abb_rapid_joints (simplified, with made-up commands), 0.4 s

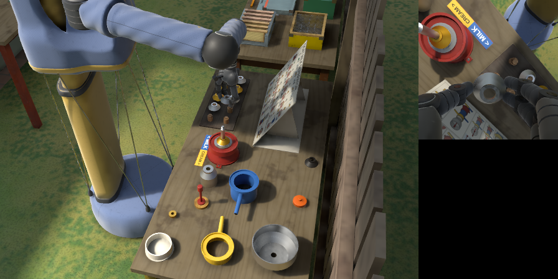R joints 90 28 -114 117 -71 -7 54, 583 -91 177, -7 -4 -100, -56 83 0, 52, tips 0 -37 176, 15 37 178, -15 37 178. Torso joints 878. Base. Camera 698 -1681 1507, -9 70 -71, 100 9 -4
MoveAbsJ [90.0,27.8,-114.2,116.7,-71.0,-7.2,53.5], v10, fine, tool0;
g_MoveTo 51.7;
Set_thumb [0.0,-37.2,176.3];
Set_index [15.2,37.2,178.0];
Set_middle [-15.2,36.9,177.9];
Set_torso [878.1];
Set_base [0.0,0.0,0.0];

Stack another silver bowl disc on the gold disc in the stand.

MoveAbsJ [94.8,36.3,-119.1,119.1,-70.9,-3.6,46.7], v300, fine, tool0;
g_MoveTo 37.1;
Set_thumb [0.0,-22.5,172.8];
Set_index [15.2,24.6,175.3];
Set_middle [-15.2,24.5,175.1];
Set_torso [879.5];
Set_base [-0.2,0.2,0.0];
